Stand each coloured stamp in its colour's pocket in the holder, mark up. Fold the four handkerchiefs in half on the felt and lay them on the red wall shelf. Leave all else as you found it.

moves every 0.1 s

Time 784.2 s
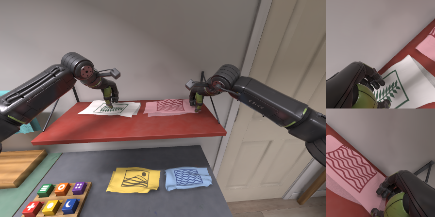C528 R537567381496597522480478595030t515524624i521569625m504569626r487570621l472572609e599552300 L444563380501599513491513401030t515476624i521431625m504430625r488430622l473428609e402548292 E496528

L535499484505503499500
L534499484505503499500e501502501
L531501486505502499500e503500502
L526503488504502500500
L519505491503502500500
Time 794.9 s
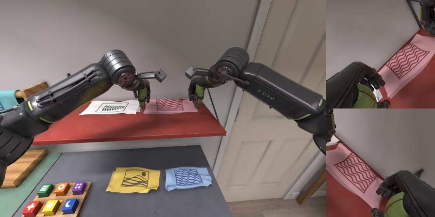C528 R533555371495598521477478595030t514524624i521569625m504569626r487570621l472572609e599546299 L481556367503598522486522404030t514476625i521431625m504430625r488430622l473428609e415546299 E496528

R498497491 L501497491
R499498495499499500500 L500498495499500500500
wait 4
L499499498
hold
hold
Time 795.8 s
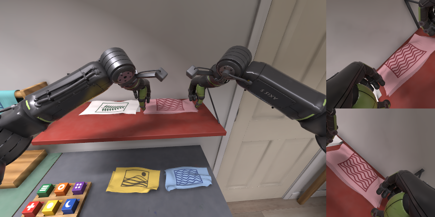C528 R533555369495598520476479595030t514525624i521569625m504569626r487570621l472572609e600546299 L481556365502598521486521403030t514476625i521431625m504430625r488430622l473428609e415545299 E496528

R499499495 L499500495
R499499490499500499500t501499500i500501500r500501500 L499500490499500500500t501500500i500499500l500499500
R500500483498500499500 L500500483498500500500e497496498
R500501476497500499500m500501499l500501500 L501500477497500500500t500501500r500499500
R501501469496499499500m500501500 L503501469496500500500
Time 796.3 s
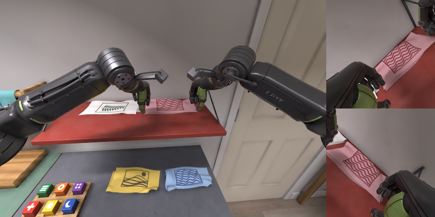C528 R533555362496598518476482595031t515524624i521570625m504569625r487571621l472572609e602546297 L481557359502598518486518403031t515476625i521430626m504430625r488430622l473428609e413544298 E496528

R501502464496499499500t500499500i500501500r500501500 L504502464495500500500i500499500m500499500r500499500l500499500
R501502462495499499500m500501500 L503502463495500501500r500499500
R501502463495499498500m500501500l500501500 L503502463495500501500t500501500m500499500l500499500
R500502468495499498500 L503502468495500500500
R500501474496499499500 L502501474496500500500
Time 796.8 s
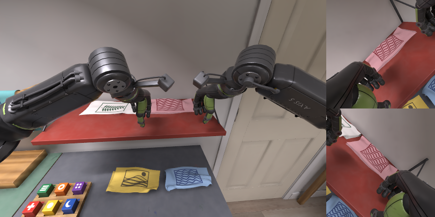C528 R534557344498600510474490596033t515523624i521571625m504571625r487572621l472573609e607545293 L484558340502600510486510402033t515477625i521429626m504429625r487429622l473427609e411543297 E496528

R499501482 L501500482497500500500e499494498
R499500488498500500500 L500500489e500497499
R500499494 L500500494e501499500
hold
hold
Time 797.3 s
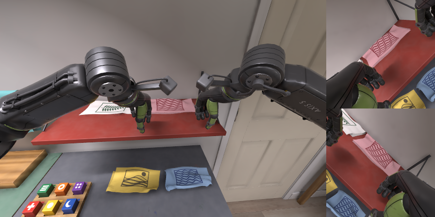C528 R534558338498600507473493596033t515523624i521571625m504571625r487572621l472574609e608545292 L484559335502600507486507401033t515477625i521429626m504429625r487429622l473427609e411542297 E496528

hold
B497497500
B489488500
B479477500
B471467499
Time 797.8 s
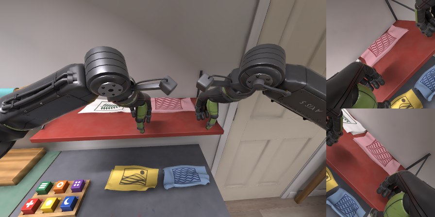C528 R535558338499600506473494596033t515523624i521571625m504571625r487572621l472574609e612544288 L485559334502600507486507401033t515477625i521429626m504429625r487429622l473427609e415542293 E496528

B466462499
L505498496500500501500 B467463499
B472469500
B482479500
B493492500
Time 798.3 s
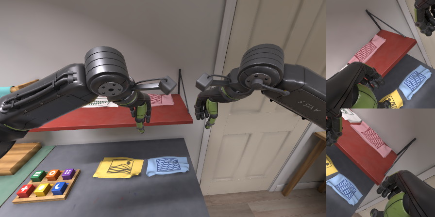C527 R533558339497600507473492596033t515523624i521571625m504571625r487572621l472574609e605545295 L483558335501600507486507401033t515477625i521429626m504429625r487429622l473427609e407542299 E496528

hold
hold
hold
hold
hold
